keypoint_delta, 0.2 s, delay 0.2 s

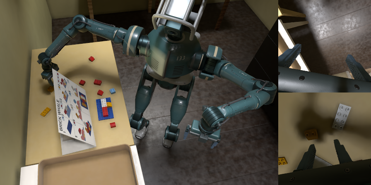R -508 1227 973, 2 100 -1, 41 0 91, 46. L 300 941 434, 0 100 0, 94 0 -33, 110. Base. Camera 1292, 3 81 59, 100 -4 0

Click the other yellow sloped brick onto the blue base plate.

R474513479494500505498499503 L500500500 B500500500
